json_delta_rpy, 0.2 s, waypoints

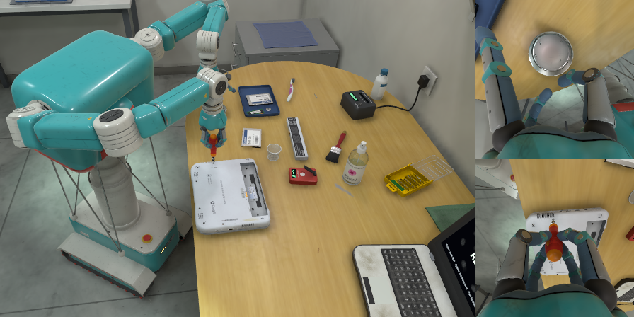R 480 19 877, 2 0 -100, 97 -23 2, 17, tips 0 -16 122, 14 0 122, 0 15 122, -16 0 122. L 312 288 838, 0 0 -100, 58 -82 0, 17, tips 0 15 111, 93 0 111, 0 -15 112, -96 0 108. Base. Camera 921 -764 1674, -30 65 -69, 90 44 3

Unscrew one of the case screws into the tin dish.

{"right": {"position": {"x": -0.4, "y": -0.2, "z": -3.5}, "rotation": {"roll": 0.1, "pitch": -0.1, "yaw": 30.0}, "grip": 0.01, "thumb": {"thumb_x": 0.0, "thumb_y": 30.0, "thumb_z": -24.0}, "index": {"index_x": -39.0, "index_y": 6.0, "index_z": -36.0}, "middle": {"middle_x": 4.0, "middle_y": -40.5, "middle_z": -39.0}, "ring": {"ring_x": 39.0, "ring_y": 7.0, "ring_z": -34.0}}, "left": {"position": {"x": 0.3, "y": 0.0, "z": -0.4}, "index": {"index_x": 3.2, "index_y": 0.0, "index_z": -3.1}, "middle": {"middle_x": 0.0, "middle_y": -0.1, "middle_z": -0.2}, "ring": {"ring_x": -0.1, "ring_y": 0.0, "ring_z": -0.2}}}
